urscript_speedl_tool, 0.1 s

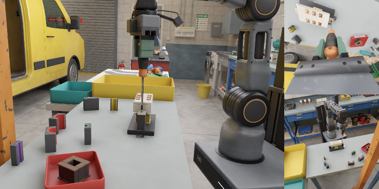R 5 46 742, 0 100 -1, 37 -1 -93, 31. Base. Camera 298, 1 22 97, 100 -4 0

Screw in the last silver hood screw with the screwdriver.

speedl(in_tool([-0.002, 0.000, -0.007, 0.00, 0.03, -1.56]), a=5)
rq_move(255)
set_base([0.000, 0.000, 0.00])
